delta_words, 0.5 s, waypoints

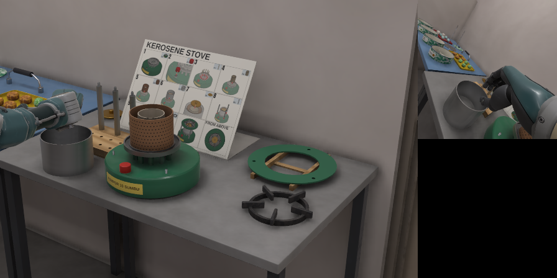R -383 667 1632, -12 83 55, -12 -56 82, 21, tips 15 28 124, 21 64 125, 4 65 125, -13 66 122, -28 68 109. Base. Camera 840, 0 40 91, 100 -1 0

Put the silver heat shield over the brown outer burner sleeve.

R left 11 down 38 tipaway 2 ccw 3 tipright 1 open 1t500500500i500501500m500500500r500500500l500500500 B500500500
